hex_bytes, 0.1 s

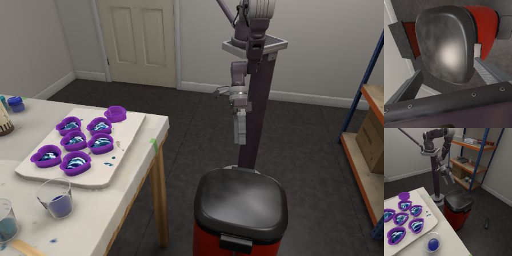R 171 571 718, 3 80 -60, 6 60 80, 110. Camera 1331, 0 58 81, 100 0 0

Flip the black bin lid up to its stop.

7F68B189D87A89485E000
